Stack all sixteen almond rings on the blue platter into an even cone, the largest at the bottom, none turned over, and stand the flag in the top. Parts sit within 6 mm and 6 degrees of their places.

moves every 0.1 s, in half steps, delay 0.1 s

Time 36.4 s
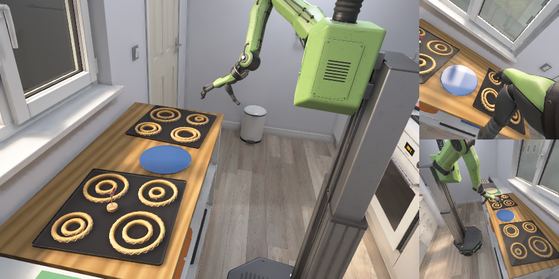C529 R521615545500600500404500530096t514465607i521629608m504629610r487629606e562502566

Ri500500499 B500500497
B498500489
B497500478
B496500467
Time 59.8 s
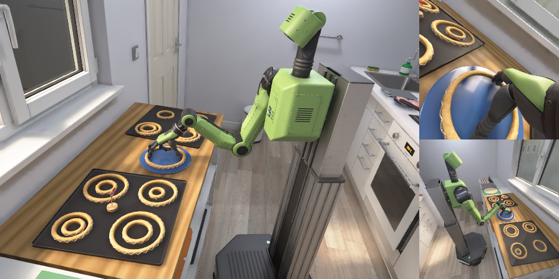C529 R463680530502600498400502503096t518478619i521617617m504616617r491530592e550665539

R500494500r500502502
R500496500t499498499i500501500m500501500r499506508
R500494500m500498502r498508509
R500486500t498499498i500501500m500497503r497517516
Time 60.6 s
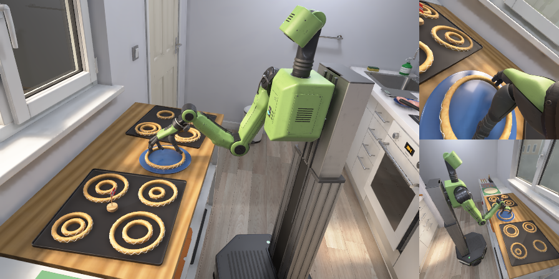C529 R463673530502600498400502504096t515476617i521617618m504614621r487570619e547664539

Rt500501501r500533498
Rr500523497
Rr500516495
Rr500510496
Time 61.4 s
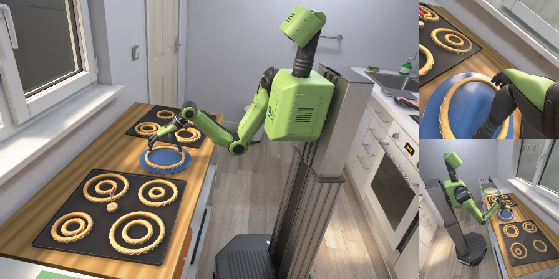C529 R463671530502600498400502503096t515480618i521615619m504615620r487615617e546664539

B500500533
R498500498 B500500546
B500500556
R500500498 B500500564
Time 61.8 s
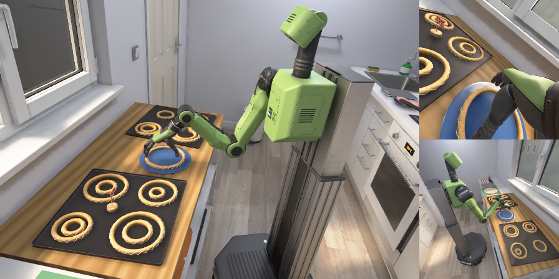C529 R460671514502600498400502492096t515480618i521615619m504615620r487615617e542664534

R500500498 B500500570
B500500573
B500500574
B500500571
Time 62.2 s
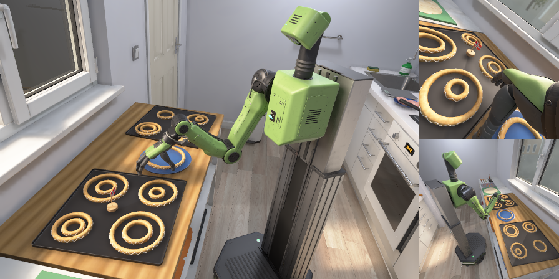C529 R459671484503600498404502471096t515480618i521615619m504615620r487615617e535664522

B500500567
B500500560
B500500551
B500500539
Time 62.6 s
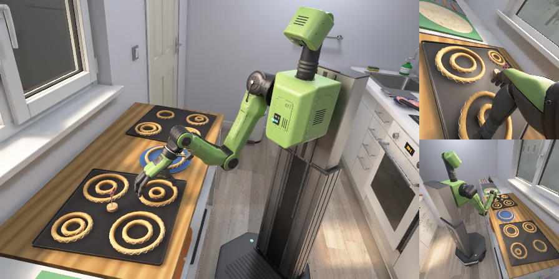C529 R464671457503600499412502453096t515480618i521615619m504615620r487615617e531664508

B500500527
R500500502 B500500514
hold
R500500502
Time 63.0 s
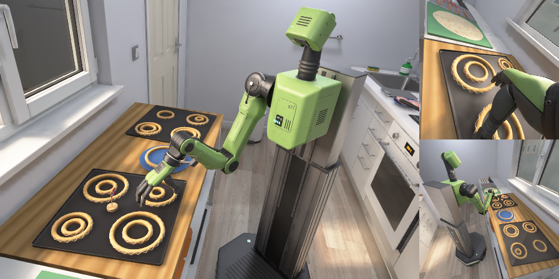C529 R467671448503600499415502447096t515480618i521615619m504615620r487615617e531664502

hold
hold
hold
R491500481500494500500t500504503i500495503m500495503r500496503
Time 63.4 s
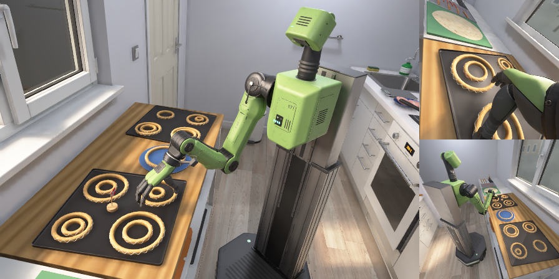C529 R467671448503600499415502447096t515480618i521615619m504615620r487615617e531664503

R479502459500490502500
R468504435500484502500t500503502m500496502
R462506420500482502500t500503501i500498501
R459504414500482502500t500501500
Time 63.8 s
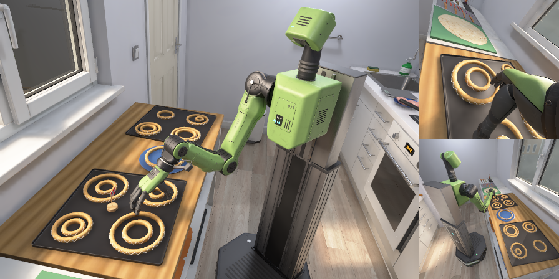C529 R462672438502600500420501439096t515483621i521610622m504610623r487611619e528661496

R461504416500484502500
R467502429499486504500
R477502448499490504500
R487500474
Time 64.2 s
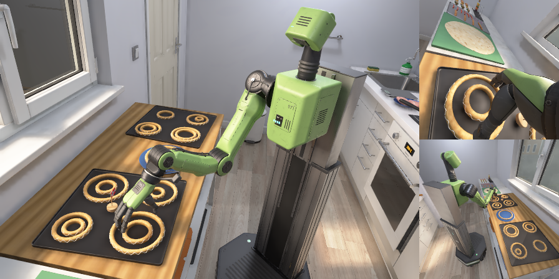C529 R454673421501600501428501431096t515484621i521609622m504610623r487611619e521653484

R497500492
hold
hold
Rt500507503r500492502
Rt500502502r500483504
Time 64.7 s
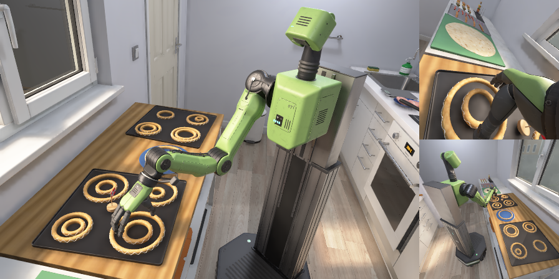C529 R453673419500600500429500430096t515484621i521609622m504610623r487611619e520651482

Rr499482504
Rt500497499r496482502
Rr497482501
Rr499482499
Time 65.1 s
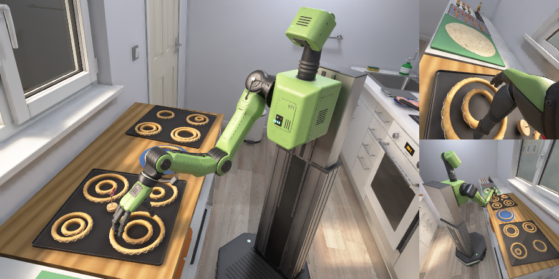C529 R453673419500600500429500430096t515486622i521609622m504610623r486592624e520651482

Rr501483498
Rr502483497
Rr502484496
Rr502484495
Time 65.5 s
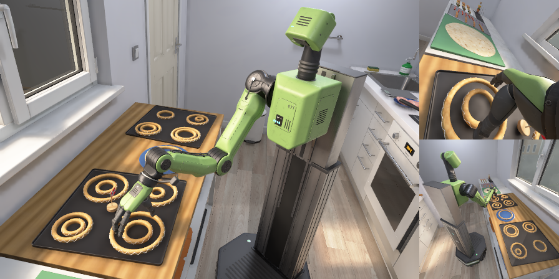C529 R453673419500600500429500430096t515485622i521609622m504610623r485570622e520651482

Rr502485494
Rr502486493
R500502500500500500500r501495497
R500512498r501495497
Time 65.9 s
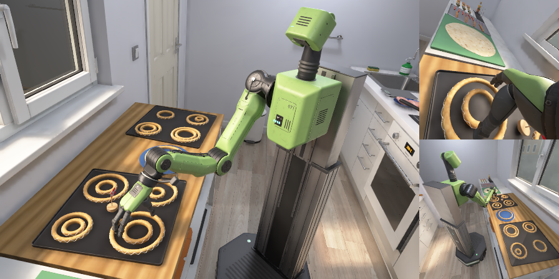C529 R453673419500600500429500430096t515484622i521609622m504610623r488551615e520651482

R503524496498500502500t500501500r501495497
R503528496
R502528498r501495496
R500524498t500501501r500495496
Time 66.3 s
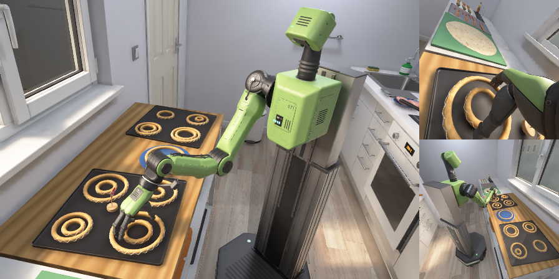C529 R453677419499600499429499430096t515485622i521609622m504610623r489544611e521653483

R500520500r500495496
R500512500r499495496
Rt500499500r499496496
Rt500498499r500496496
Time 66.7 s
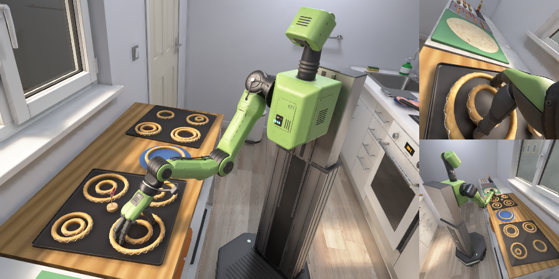C529 R453681418499600499429499430096t515486622i521609622m504610623r489538606e522653483

Rt500497499r500496496
Rt500492497r500496496
Rt503491496r500496496
Rt504491496r500496496
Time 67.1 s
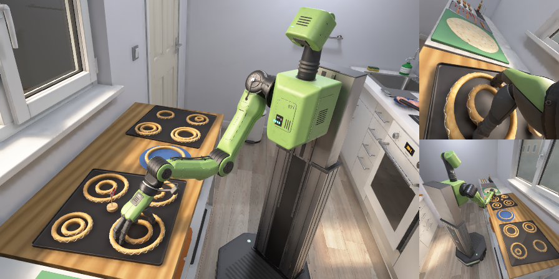C529 R453681418499600499429499430096t515482621i521609622m504610623r489533601e522653483

Rt506491496r501496495
Rt505490495
Rt505491495
Rt503493496r501500498
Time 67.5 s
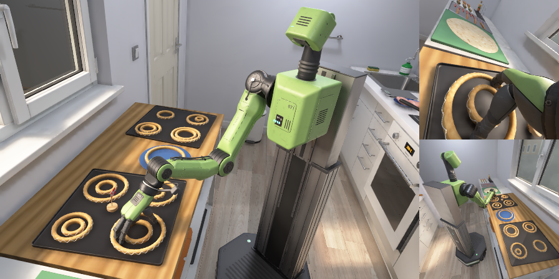C529 R453681418499600499429498430096t520478620i521609622m505607623r490529596e522653483

Rt503491496
Rt501489494r501500498
hold
Rt499494497r501500498
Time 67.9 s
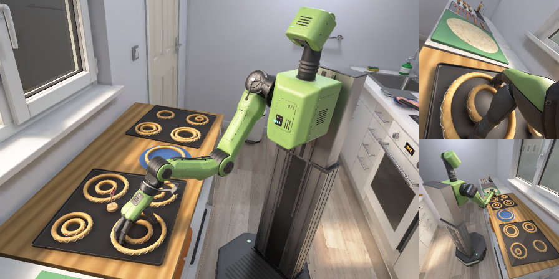C529 R453681418499600499429498430096t523479620i521609622m505607623r491528594e522654483

Rt498493496
Rt497492495r500500498
Rt497491495r500500498
R500500500t498490494
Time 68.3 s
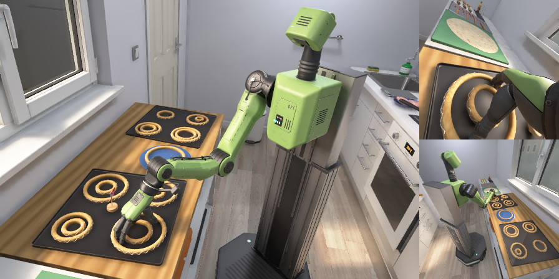C529 R453681418499600498429498430096t520477619i521608623m505606624r492528592e522654483

Rr500500498
R500498500t499490493r500500498
R500496500
R500494500
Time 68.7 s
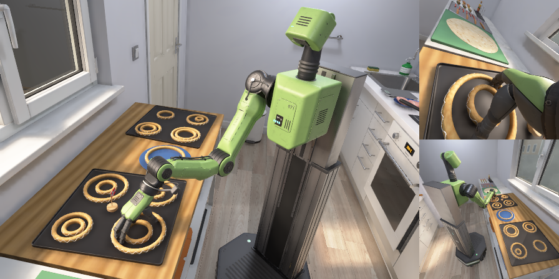C529 R453681419499600499429498430096t517477618i521607623m505605624r491528589e522654483

R500490500
R500482498
R500474498
R500470500
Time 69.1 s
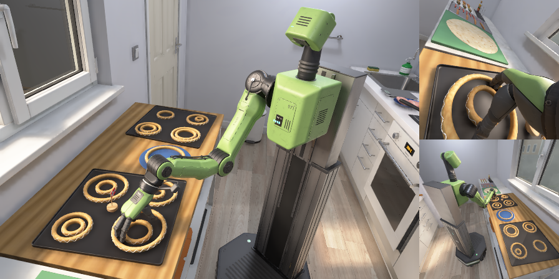C529 R453679419499600499429499430096t516476617i521606623m505604624r491528588e522653483

R500472500
R500484500
hold
hold
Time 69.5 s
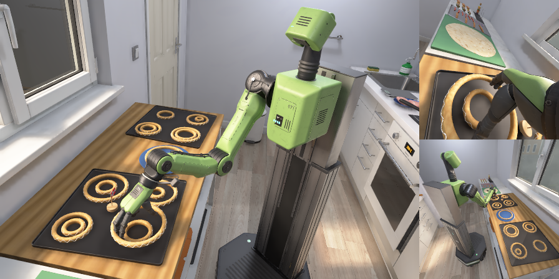C529 R453674419499600499429499430096t516476617i521606623m505604624r491528588e521652482

R506498517500502500500
R512494534500506500500
R515492555500510500500
R519490569498514502500
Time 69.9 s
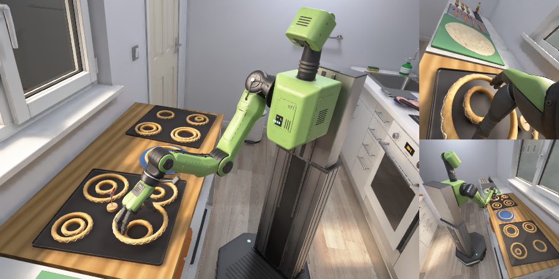C529 R454673422499600499427499431096t516476617i521606623m505604624r491528588e522654484

R523490584498520502500
R526488592498522502500
R526488590498522502500
R523490582500522500500
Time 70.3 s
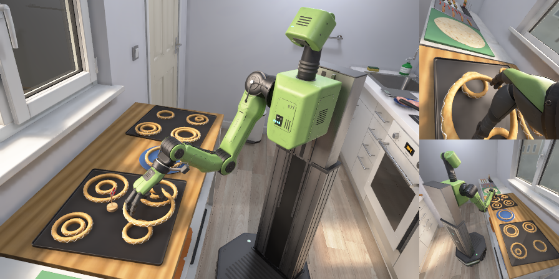C529 R459671440497600497419496442096t516476617i521606623m505604624r491528588e527661497

R517492565500518500500
R512494548500512500500
R505498525500506500500
R501500508
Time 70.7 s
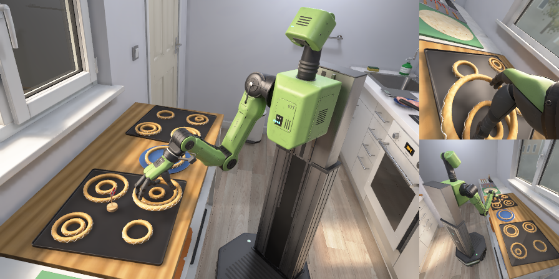C529 R463669454496600496412495454096t516476617i521606623m505604624r491528588e530664509

hold
hold
R500498500500500500500 B500500497
B500500487
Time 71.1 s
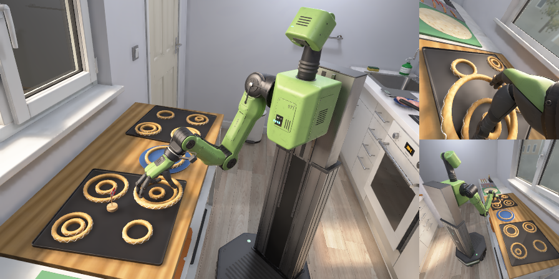C529 R463669455496600497411495454096t516476617i521606623m505604624r491528588e530664510

B500500472
B500500457
R500500502 B500500446
R500500502 B500500437
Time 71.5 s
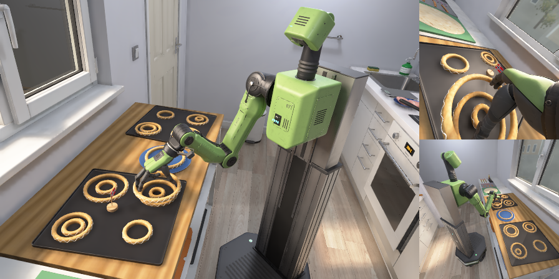C529 R461669465496600497408495461096t516476617i521606623m505604624r491528588e531664515

B500500432
B500500429
B500500428
B500500431
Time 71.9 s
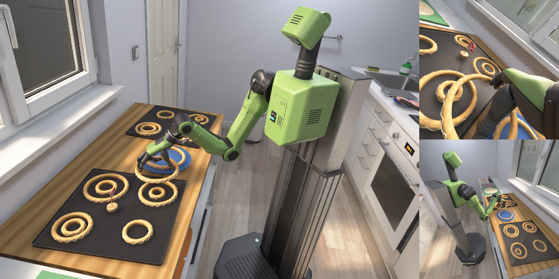C529 R457669494495600498402495481096t516476617i521606623m505604624r491528588e536664529

B500500438
B500500446
B500500458
B500500471
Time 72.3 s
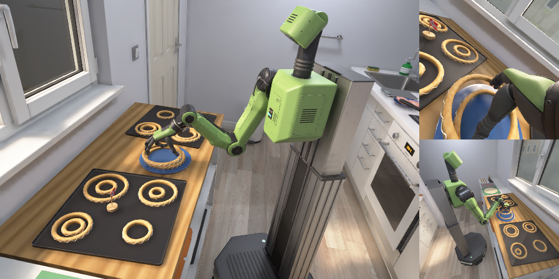C529 R459669522495600499400495500096t516476617i521606623m505604624r491528588e544664540

B500500485
R498500498
hold
hold
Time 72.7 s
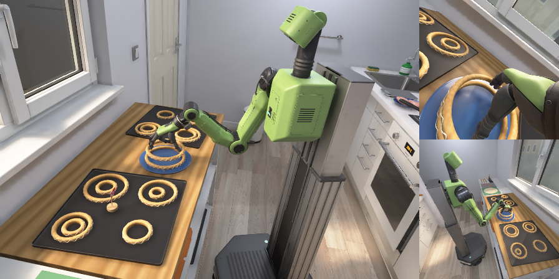C529 R461669529495600499400495506096t516476617i521606623m505604624r491528588e546664543

R502498500
hold
hold
R500502500
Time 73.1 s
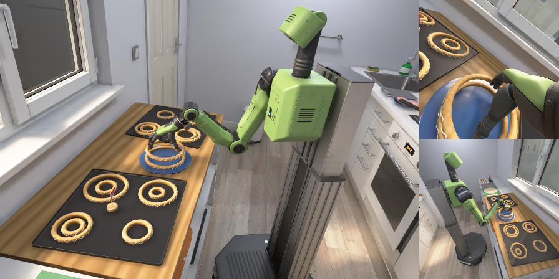C529 R461669529495600499400495506096t516476617i521606623m505604624r491528588e546664543

R500516502
R502530502
R502534502
R502528500
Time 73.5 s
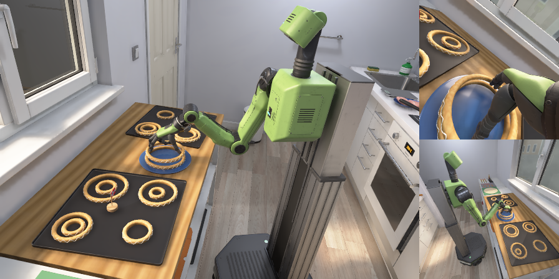C529 R461673529495600499400495506096t516476617i521606623m505604624r491528588e548665543

R500514500
hold
hold
R502500500
Rt499515507i500499501m499499501r498513516
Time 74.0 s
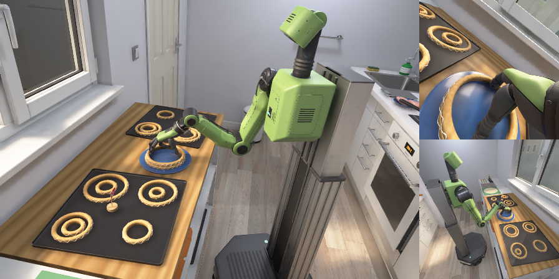C529 R461676529495600499400495506096t516476617i521606623m505604624r491528588e550666544

R500498500r496559535
R500496500i500497501r496574530
R500496500t500505502i500501500
R500496500t500507502i500498501m500498501
